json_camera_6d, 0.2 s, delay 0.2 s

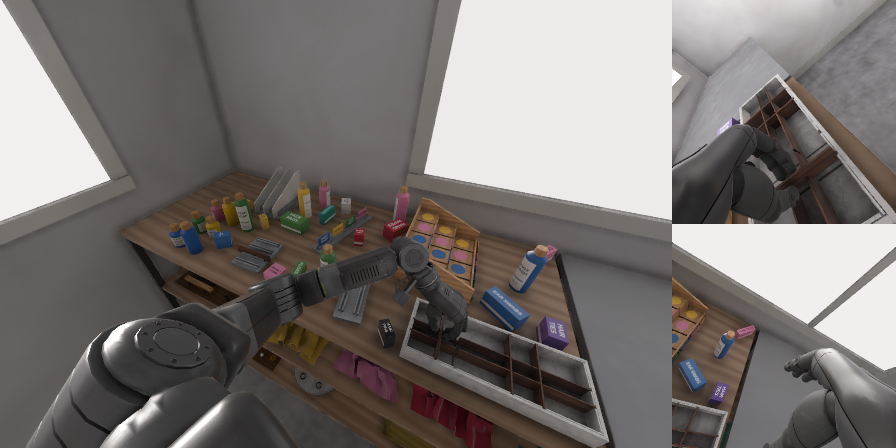R 507 15 295, 1 80 60, 67 -45 59, 96, tips 15 -12 123, 21 106 124, 4 106 125, -13 107 122, -28 104 102. L 259 258 611, 8 82 57, -86 -23 46, 13, tips 15 -33 124, 24 -61 126, 6 -60 125, -10 -40 64, -21 -39 58. Base. Head 42 36. Camera 642, -1 -80 -60
{"right": {"position": [0.507, 0.015, 0.295], "rotation": [-0.744, -0.395, 0.539, 0.668, -0.451, 0.591], "gripper": 0.096, "thumb": [0.015, -0.012, 0.123], "index": [0.021, 0.106, 0.124], "middle": [0.004, 0.106, 0.125], "ring": [-0.013, 0.107, 0.122], "little": [-0.028, 0.104, 0.102]}, "left": {"position": [0.259, 0.258, 0.611], "rotation": [-0.506, 0.527, -0.683, -0.859, -0.235, 0.455], "gripper": 0.013, "thumb": [0.015, -0.033, 0.124], "index": [0.024, -0.061, 0.126], "middle": [0.006, -0.060, 0.125], "ring": [-0.010, -0.040, 0.064], "little": [-0.021, -0.039, 0.058]}, "base": [0.000, 0.000, 0.000], "head": [0.732, 0.630]}

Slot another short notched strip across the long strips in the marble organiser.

{"right": {"position": [0.507, 0.015, 0.295], "rotation": [-0.744, -0.394, 0.540, 0.668, -0.451, 0.591], "gripper": 0.096, "thumb": [0.015, -0.012, 0.123], "index": [0.021, 0.106, 0.124], "middle": [0.004, 0.106, 0.125], "ring": [-0.013, 0.107, 0.122], "little": [-0.028, 0.104, 0.102]}, "left": {"position": [0.258, 0.251, 0.607], "rotation": [-0.477, 0.531, -0.701, -0.878, -0.254, 0.405], "gripper": 0.013, "thumb": [0.015, -0.032, 0.124], "index": [0.024, -0.061, 0.126], "middle": [0.006, -0.060, 0.125], "ring": [-0.010, -0.041, 0.066], "little": [-0.021, -0.039, 0.059]}, "base": [0.000, 0.000, 0.000], "head": [0.732, 0.630]}
